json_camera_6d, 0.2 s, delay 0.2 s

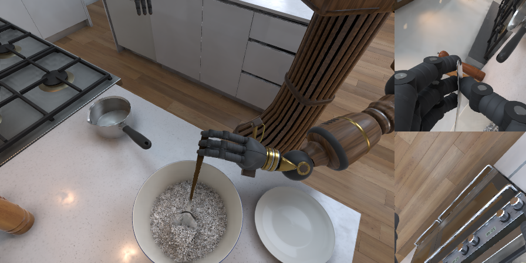R -228 -546 927, -2 61 79, 20 78 -60, 126, tips 0 -75 145, 23 74 147, 0 74 147, -23 74 147. L 20 31 534, -97 -23 -5, -11 24 97, 0, tips 0 7 143, 23 -8 147, 0 -6 146, -23 -5 146. Camera 598, 2 -61 -79
{"right": {"position": [-0.228, -0.546, 0.927], "rotation": [0.979, -0.147, 0.139, 0.201, 0.777, -0.596], "gripper": 0.126, "thumb": [0.000, -0.075, 0.145], "index": [0.023, 0.074, 0.147], "middle": [0.000, 0.074, 0.147], "ring": [-0.023, 0.074, 0.147]}, "left": {"position": [0.020, 0.031, 0.534], "rotation": [0.208, -0.945, 0.253, -0.106, 0.236, 0.966], "gripper": 0.000, "thumb": [0.000, 0.007, 0.143], "index": [0.023, -0.008, 0.147], "middle": [0.000, -0.006, 0.146], "ring": [-0.023, -0.005, 0.146]}}

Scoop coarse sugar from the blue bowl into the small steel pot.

{"right": {"position": [-0.228, -0.546, 0.927], "rotation": [0.979, -0.147, 0.138, 0.201, 0.777, -0.596], "gripper": 0.126, "thumb": [0.000, -0.075, 0.145], "index": [0.023, 0.074, 0.147], "middle": [0.000, 0.074, 0.147], "ring": [-0.023, 0.074, 0.147]}, "left": {"position": [0.025, 0.027, 0.558], "rotation": [0.223, -0.847, 0.483, -0.168, 0.454, 0.875], "gripper": 0.000, "thumb": [0.000, -0.018, 0.128], "index": [0.023, 0.015, 0.134], "middle": [0.000, 0.011, 0.138], "ring": [-0.023, 0.011, 0.138]}}
